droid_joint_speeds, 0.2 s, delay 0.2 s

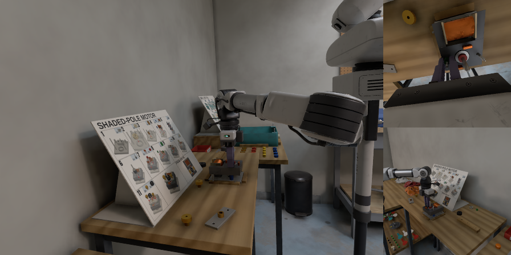R joints -77 101 74 129 71 95 125, 587 63 70, 0 0 -100, 1 -100 0, 12. Torso joints 549. Base. Camera 470 806 304, 32 -94 -13, -95 -31 -7

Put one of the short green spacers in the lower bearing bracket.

[0.00, 0.00, 0.00, 0.00, 0.00, 0.00, 0.00, 0.75, 0.000, 0.000, 0.000, 0.00]
